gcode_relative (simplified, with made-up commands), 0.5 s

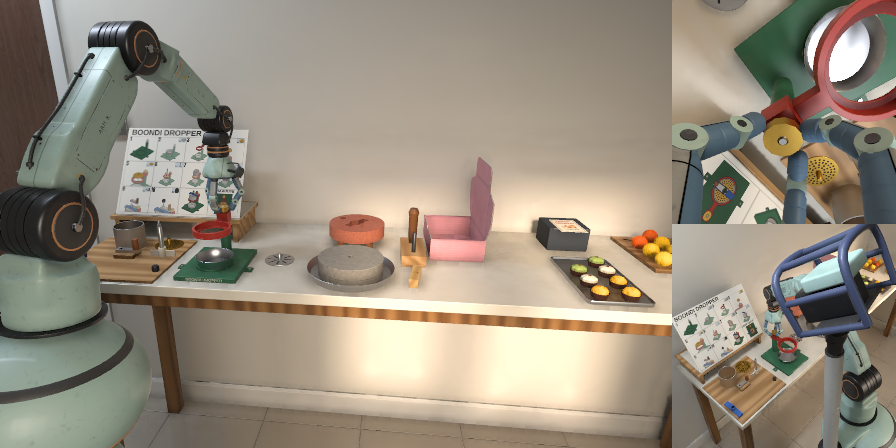R 531 1 154, 0 0 -100, -60 80 0, 32, tips 0 -25 146, 16 13 144, -13 22 145. Base. Camera -555 -659 525, 91 26 -33, 28 -96 0

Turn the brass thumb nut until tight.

G91 G1 X-0.3 Y0.0 Z0.0 A0.2 B-0.1 C33.9 S20.6
M100 (thumb) 0.0 8.4 -0.9
M100 (index) -2.1 -5.0 -0.3
M100 (middle) 1.6 -15.6 -1.2
